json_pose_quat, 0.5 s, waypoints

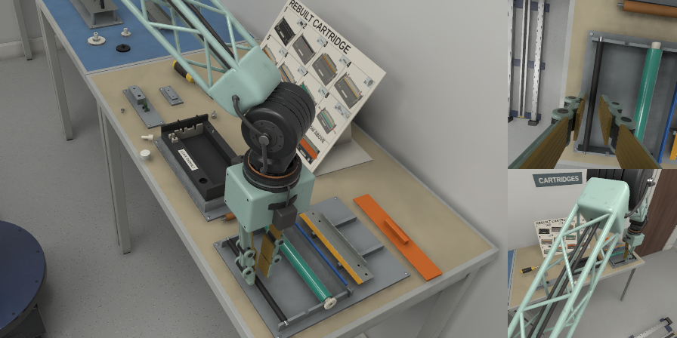R 557 -745 52, 0 1 -100, 100 0 0, 24. Base. Camera 197 -1220 818, 43 62 -66, 86 -50 8
{"arm": {"position": [0.557, -0.745, 0.052], "rotation": [0.002, -0.706, -0.708, -0.002], "gripper": 0.024}, "base": [0.000, 0.000, 0.000]}

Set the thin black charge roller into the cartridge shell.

{"arm": {"position": [0.557, -0.743, 0.036], "rotation": [0.001, -0.706, -0.708, -0.002]}}
